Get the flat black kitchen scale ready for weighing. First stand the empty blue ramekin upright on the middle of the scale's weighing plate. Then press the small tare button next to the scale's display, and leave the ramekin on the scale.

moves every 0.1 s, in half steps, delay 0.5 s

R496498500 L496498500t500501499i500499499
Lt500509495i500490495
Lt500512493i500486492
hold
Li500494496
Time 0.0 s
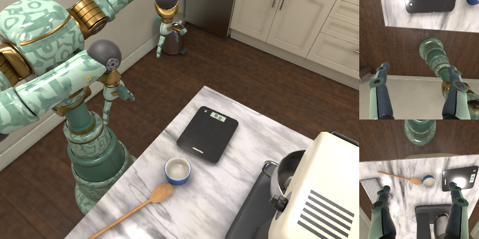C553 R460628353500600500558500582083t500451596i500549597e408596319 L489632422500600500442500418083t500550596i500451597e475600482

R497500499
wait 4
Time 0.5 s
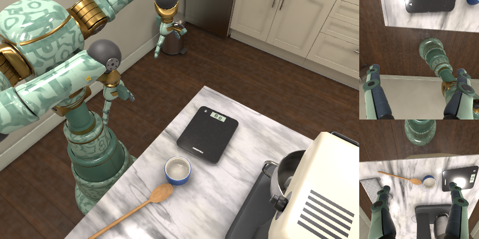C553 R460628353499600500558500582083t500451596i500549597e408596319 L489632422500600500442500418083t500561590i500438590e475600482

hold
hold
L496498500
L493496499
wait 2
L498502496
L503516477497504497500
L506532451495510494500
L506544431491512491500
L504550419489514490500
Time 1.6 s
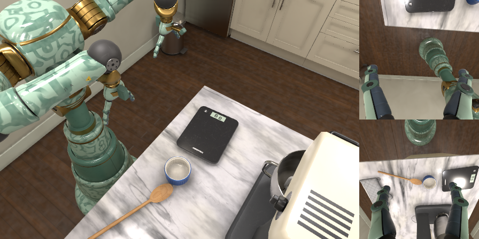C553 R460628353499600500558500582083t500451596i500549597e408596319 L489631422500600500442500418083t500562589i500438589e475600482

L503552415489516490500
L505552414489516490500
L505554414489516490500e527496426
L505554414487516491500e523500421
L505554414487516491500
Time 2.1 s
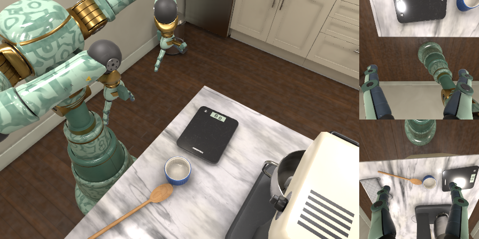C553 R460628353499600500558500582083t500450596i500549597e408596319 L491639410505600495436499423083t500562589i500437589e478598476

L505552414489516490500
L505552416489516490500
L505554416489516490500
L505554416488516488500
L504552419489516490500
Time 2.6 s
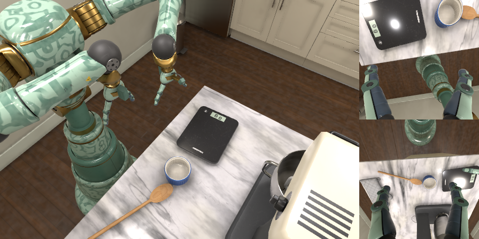C553 R460628353499600500558500582083t500450596i500549597e408596319 L493655386512598483425497434083t500562589i500437589e486596457

L503546426490514492500
L504540437490512492500
L503530450492510493500
L501522464494506496500
L500512480497502497500
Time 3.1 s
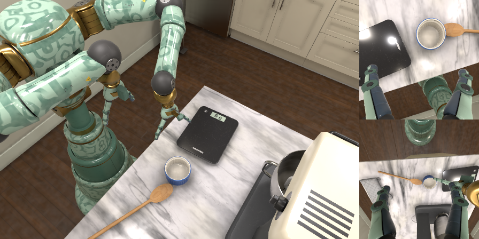C553 R460628352499600500558500582083t500450596i500549597e408596319 L495670362517594471416499446083t500562589i500437589e489604435

hold
hold
hold
hold
hold
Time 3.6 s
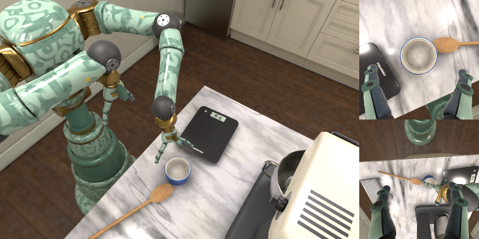C553 R460628352500600500558500582083t500450596i500549597e408596319 L496679347519591463411500454083t500562589i500437589e488612421

hold
L500498504
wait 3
L500520496
L505544491500502500500
L506552489
L506550489e489536472
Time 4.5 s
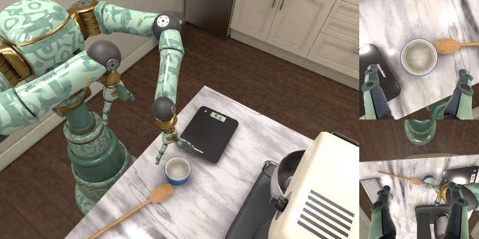C553 R460628352500600500558500582083t500450596i500549597e408596319 L497679347520591463411501454083t500562589i500437589e488613421

L504542489498500501500e489530476
L502530495
L500516500
L498504501500500500500
hold
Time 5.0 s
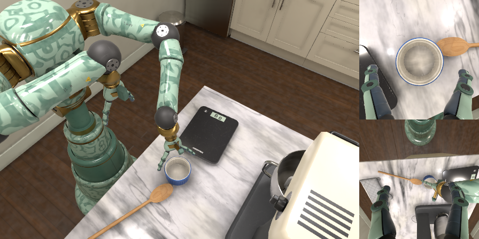C553 R460628352499600500558500582083t500450596i500549597e408596319 L498688345519591463411500455083t500562589i500437589e487618418

hold
Lt500492505i500515507
Lt500483507i500518507
Li500516506
Li500510502
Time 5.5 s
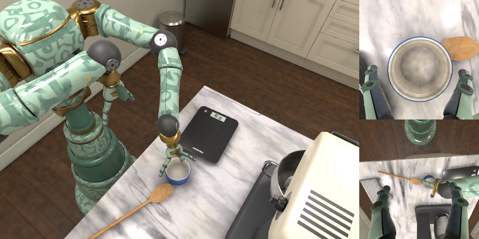C553 R460628352500600500558500582083t500450596i500549597e408596318 L499694343519591462411500455083t500562589i500437589e485623414

Lt500499501i500504501
Lt500489504i500519504
Lt500478505i500534502
Lt500469503i500544497
hold
Li500544497
hold
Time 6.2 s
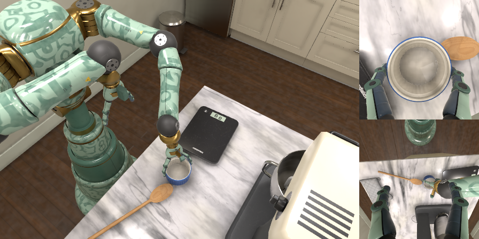C553 R460628352500600500558500582083t500450596i500549597e408596318 L499694343519591462411500455083t500549595i500453595e485623414

L499498503
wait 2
L499488503
L499474503
L497458503
L501448511
L516452530
L532464549
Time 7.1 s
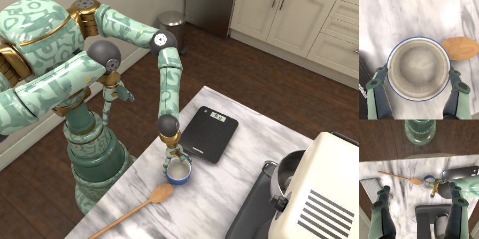C553 R460628352500600500558500582083t500450596i500549597e408596319 L499694343519591462411499455082t500547596i500454596e485623414

L543480564
L549490572
L550496576
L549498574
L549498572e505504553
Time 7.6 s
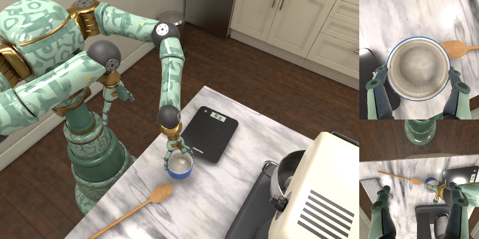C553 R460628352500600500558500582083t500450596i500549597e408596318 L501684346519591462411500455082t500547596i500454596e487617419

L549498572e501502550
L544502566e500508542
L535510557e499512531
L521520536
L510524517
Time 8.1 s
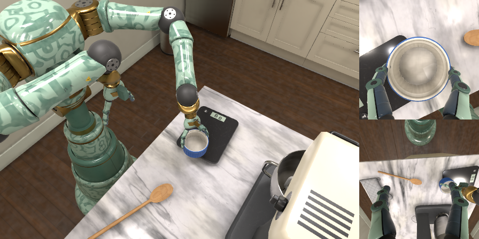C553 R460628353499600500558500582083t500450596i500549597e408596318 L514682365519591462411500455082t500547596i500454596e491616437

L503514505
L496502502t500473503i500545497
hold
hold
hold
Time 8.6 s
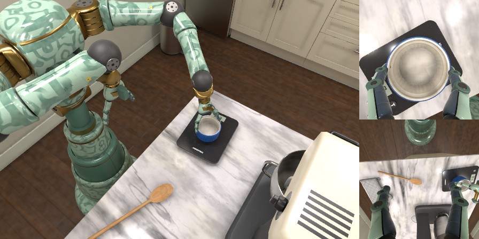C553 R460628353499600500558500582083t500450596i500549597e408596318 L526685380519591462411499455082t500547596i500454596e491618448

hold
hold
L495496498
hold
hold
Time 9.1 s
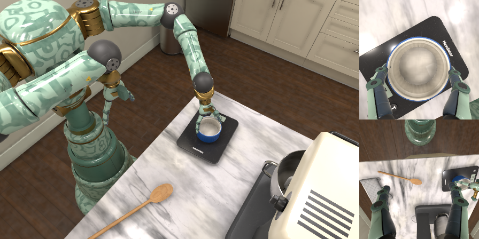C553 R460628353499600500558500582083t500450596i500549597e408596318 L526687381519591462411500455082t500547596i500454596e491619448

hold
L496498500
L494502496
L492504497
L492504497
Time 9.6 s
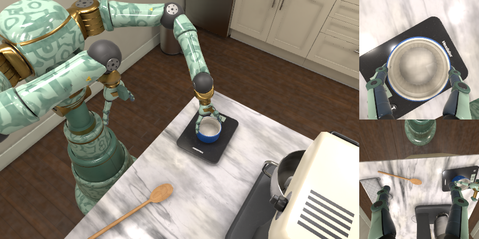C553 R460628353499600500558500582083t500450596i500549597e408596318 L526687381519591462411500455082t500547596i500454596e491619447

L492504497i500546496
L494504496
L495506498
L496506500
L496506502
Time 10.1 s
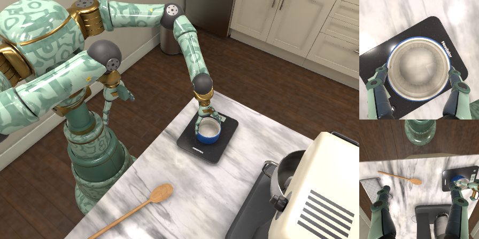C553 R460628353499600500558500582083t500450596i500549597e408596318 L526688380519591462411500455082t500547596i500454596e491619447

L496508502
L496496502
hold
hold
hold
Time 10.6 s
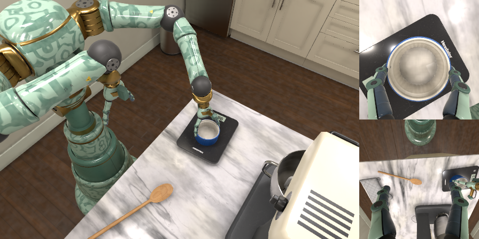C553 R460628353499600500558500582083t500450596i500549597e408596318 L525689380519591462411500455082t500547596i500454596e491620446

hold
hold
Lt500495502i500521504
Lt500511496i500486495
Lt500512494i500483492
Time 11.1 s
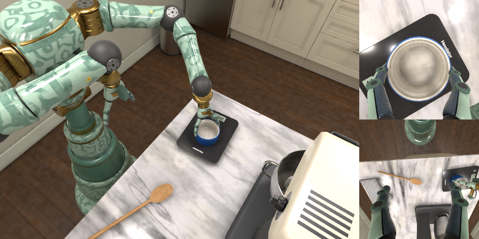C553 R460628353499600500558500582083t500450596i500549597e408596319 L525689380519591462411499455082t500547596i500454596e491620446

Lt500512493i500478487
L497500499t500506496i500487492
Lt500502499i500498499
Lt500499501i500505504
Li500506505
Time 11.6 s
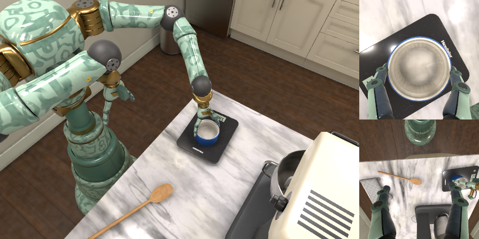C553 R460628353499600500558500582083t500450596i500549597e408596319 L525689380519591462411499455083t500551595i500453597e491620446

Li500504503
hold
Lt500499500
hold
L496494502
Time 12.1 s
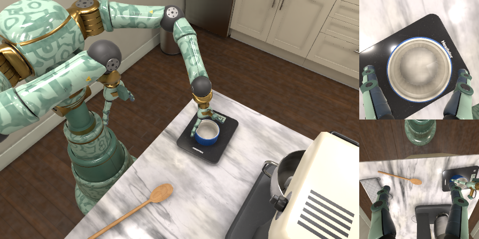C553 R460628353499600500558500582083t500450596i500549597e408596318 L525690380519591462411500455083t500561590i500436588e491620446

L494476505
L491456509499500503500
L487442519496496506500
L484438532492490512500
L480456542488486517500
L477480546485482520500
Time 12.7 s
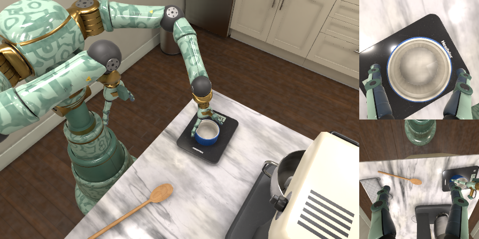C553 R460628353499600500558500582083t500450596i500549597e408596319 L525689380519591462411500455083t500559591i500440591e491620446

L477494546484480523500
L478502548486482522500
L479516545488482521500
L481530540487484519500
L486542526490490511500
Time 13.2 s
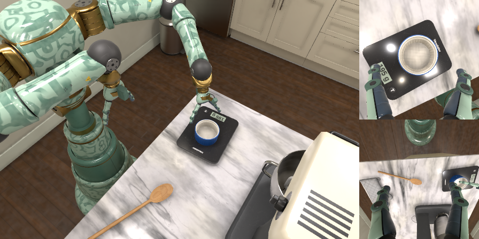C553 R460628353500600500558500582083t500450596i500549597e408596318 L522677386514590458414490449083t500559590i500440591e489615457

L491548513496494506500
L495540504499498503500
L496528500
L496514500
hold
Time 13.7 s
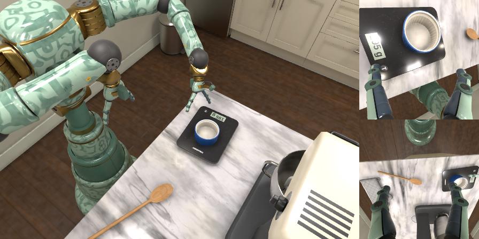C553 R460628353499600500558500582083t500450596i500549597e408596319 L517680398504585448429466439083t500559590i500440591e484619471

hold
L497498499
hold
hold
hold
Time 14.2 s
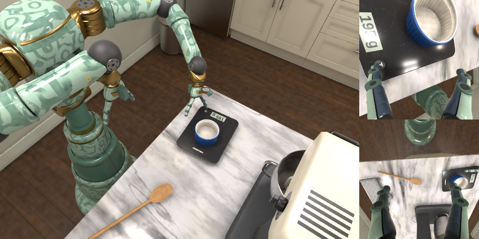C553 R460628353499600500558500582083t500450596i500549597e408596318 L516689400503584446431463438083t500559590i500440591e485623471

L497500499
L497504499
L497506497
L497508497
L497508499
L497508499
L497508499
L497506499
L496504500
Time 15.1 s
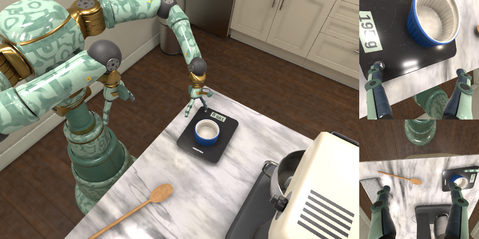C553 R460628353499600500558500582083t500450596i500549597e408596319 L516690400503584446431463438083t500559590i500440591e485623470

L496504500
L496506502i500501500
L498506501i500502501
L497498499i500502501
Li500503502
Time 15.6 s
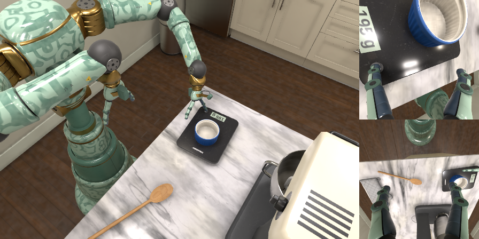C553 R460628353499600500558500582083t500450596i500549597e408596319 L516693400503584446431463438083t500559590i500440591e485624469

hold
hold
Li500503502
Li500503503
L496494500i500504503
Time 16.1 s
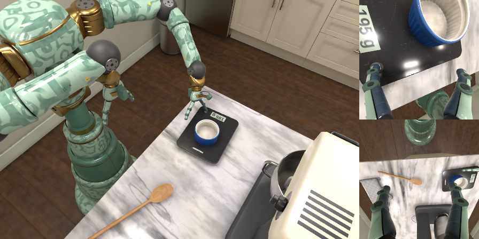C553 R460628352500600500558500582083t500450596i500549597e408596319 L516693400504585447431464438083t500559590i500440591e485625468

L496482502
L496464500
L496446500i500500499
L497432499i500498498
L497426499i500497498
L497428499
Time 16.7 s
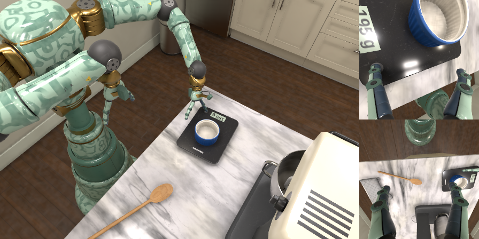C553 R460628353499600500558500582083t500450596i500549597e408596319 L516693400503584446431463438083t500559590i500440592e485624469

L496438500i500498499
L496452500
L497468499
L497480499
L497490499
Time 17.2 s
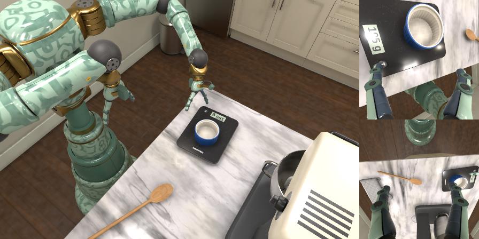C553 R460628353499600500558500582083t500450596i500549597e408596319 L516679400503584446431463438083t500559590i500442592e483619473

hold
hold
L496498500
hold
hold
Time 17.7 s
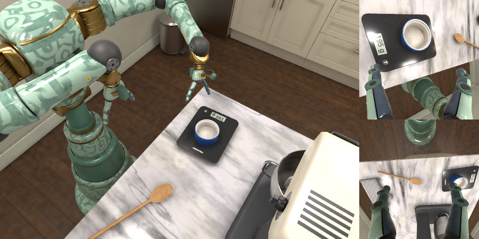C553 R460628353499600500558500582083t500450596i500549597e408596319 L516667400503584446431463438083t500559590i500440592e482617475

hold
hold
hold
hold
hold
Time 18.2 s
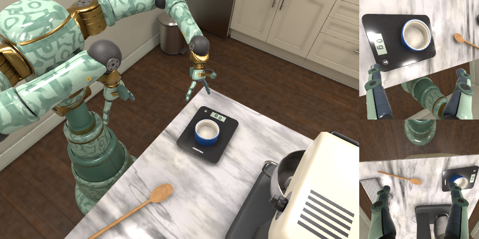C553 R460628353499600500558500582083t500450596i500549597e408596319 L516667400503584446431463438083t500559590i500440592e482616476

hold
hold
hold
hold
hold
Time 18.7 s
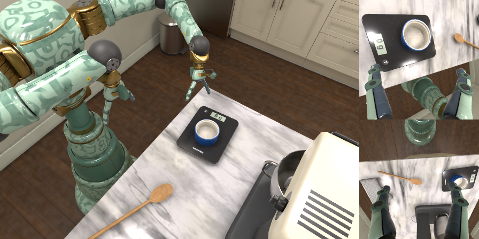C553 R460628353499600500558500582083t500450596i500549597e408596319 L516667400503584446431463438083t500559590i500440592e482616476

done
